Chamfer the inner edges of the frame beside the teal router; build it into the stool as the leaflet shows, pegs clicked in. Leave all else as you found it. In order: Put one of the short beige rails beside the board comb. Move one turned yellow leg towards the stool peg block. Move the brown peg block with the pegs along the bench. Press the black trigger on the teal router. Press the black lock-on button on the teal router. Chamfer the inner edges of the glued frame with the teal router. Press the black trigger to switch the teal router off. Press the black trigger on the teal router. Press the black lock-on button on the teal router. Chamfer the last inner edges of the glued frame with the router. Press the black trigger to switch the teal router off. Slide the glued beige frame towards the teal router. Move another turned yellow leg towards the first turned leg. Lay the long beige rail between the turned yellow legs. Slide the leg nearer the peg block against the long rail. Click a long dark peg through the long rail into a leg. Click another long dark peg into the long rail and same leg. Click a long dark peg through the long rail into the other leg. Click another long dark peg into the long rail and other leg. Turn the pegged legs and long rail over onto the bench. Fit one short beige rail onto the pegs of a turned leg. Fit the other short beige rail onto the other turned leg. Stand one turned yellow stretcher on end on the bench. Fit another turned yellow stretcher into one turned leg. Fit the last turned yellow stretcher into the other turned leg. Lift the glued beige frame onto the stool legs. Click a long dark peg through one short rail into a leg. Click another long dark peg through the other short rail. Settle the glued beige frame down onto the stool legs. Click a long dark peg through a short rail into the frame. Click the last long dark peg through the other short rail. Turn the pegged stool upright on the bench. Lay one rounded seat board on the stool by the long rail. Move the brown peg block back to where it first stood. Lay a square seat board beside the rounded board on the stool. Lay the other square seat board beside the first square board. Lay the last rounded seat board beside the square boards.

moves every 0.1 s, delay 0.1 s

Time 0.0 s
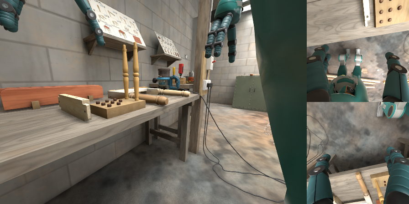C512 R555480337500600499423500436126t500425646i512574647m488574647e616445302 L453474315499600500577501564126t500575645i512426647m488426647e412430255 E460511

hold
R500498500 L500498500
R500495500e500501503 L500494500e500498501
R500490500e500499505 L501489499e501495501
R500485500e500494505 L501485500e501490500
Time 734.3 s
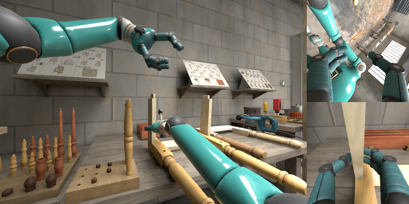C500 R503534401466522592594500535021t500481645i512519647m488519646e547539279 L515465331574557463565425513048t500533645i512468646m488468646e435469300 E494500

Rt500487500i500512499m500511500
Rt500490500m500510500
hold
Ri500502500
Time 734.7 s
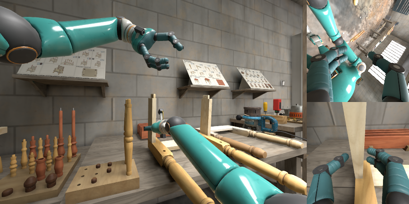C500 R503534401466522592594500535043t500469645i512530646m488529646e547539279 L515465331574557463565425513048t500533645i512468646m488468646e435469300 E494500

hold
R500499500
hold
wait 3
R502499495
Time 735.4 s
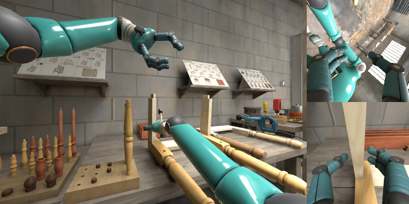C500 R503534401466522592594500535046t500468645i512531646m488531646e547539279 L515465331574557463565425513048t500533645i512468646m488468646e435469300 E494500

R504497487
R507496481
R508495478
R508495479
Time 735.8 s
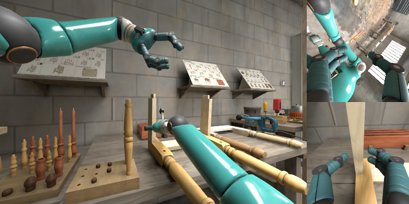C500 R505533396466522592594500535046t500468645i512531646m488531646e548542275 L515465331574557463565425513048t500533645i512468646m488468646e435469300 E494500

R506496483
R504498489
hold
R500500499
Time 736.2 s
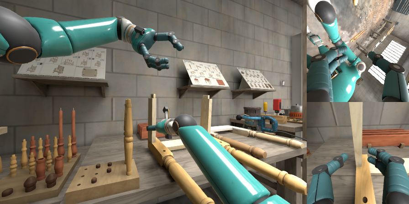C500 R508531389466522592594500535046t500468645i512531646m488531646e550546270 L515465331574557463565425513048t500533645i512468646m488468646e435469300 E494500

hold
hold
R504504487502496503500t500502500i500499500m500499500
R507507473503492505500t500508498i500494499m500494499e532514479
R507506460504489508500t500503500i500498500m500498500e542516471
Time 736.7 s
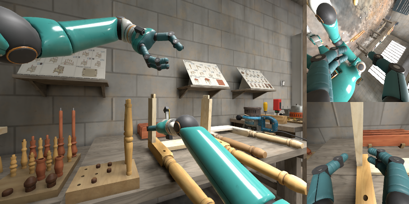C500 R508531386464520591593501537045t500469645i512531646m488531646e552547267 L515465331574557463565425513048t500533645i512468646m488468646e435469300 E494500

R503504450505487510500t500509498i500493499m500493499e547514465
R499500446505486513500t500498501i500500501m500500501
R495495446503486515500
R492491447502486517500
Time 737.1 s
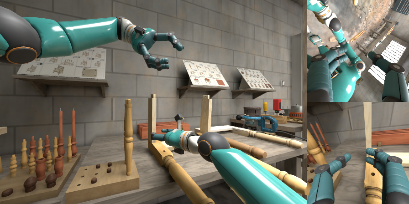C500 R510532365447507584584511553033t500476644i512526646m488525646e571554253 L515465331574557463565425513048t500533645i512468646m488468646e435469300 E494500

R489489449501487518500
R482495454500488513500m500501500
R476503460502490505500
R475515468506493493500
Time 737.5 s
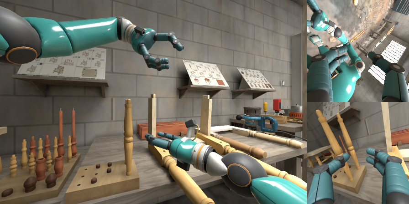C500 R504529343432492573569527567039t500472645i512527647m488527647e584554241 L515465331574557463565425513048t500533645i512468646m488468646e435469300 E494500

R477525476509495484500
R487524486509496483500
R498518494508498486500
R501509498505500492500
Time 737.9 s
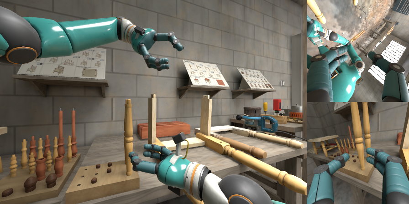C500 R495537332425497567566508574039t500471645i512527647m488528647e587553239 L515465331574557463565425513048t500533645i512468646m488468646e435469300 E494500

R501503500501500497500
hold
hold
E502500
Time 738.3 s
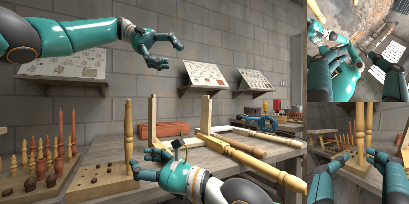C500 R495540332425500566566500575039t500471645i512527647m488528647e588553239 L515465331574557463565425513048t500533645i512468646m488468646e435469300 E494500

E515500
E534500
E546500
E540500
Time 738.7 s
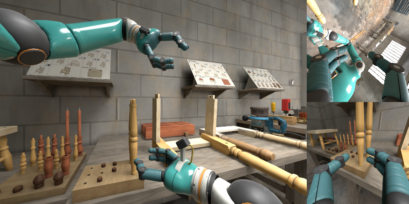C500 R501540332429500570570500571039t500471645i512527647m488528647e589553234 L521465330571557459565425510048t500533645i512468646m488468646e439469303 E497500

hold
hold
hold
hold
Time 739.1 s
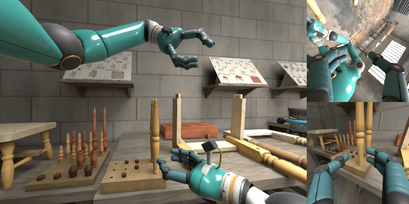C500 R516540331439500579579500561039t500471645i512527647m488528647e589553222 L535465326565557450566425501048t500533645i512468646m488468646e450469311 E505500

hold
hold
R497500506
R493500512500500501500
R491501517
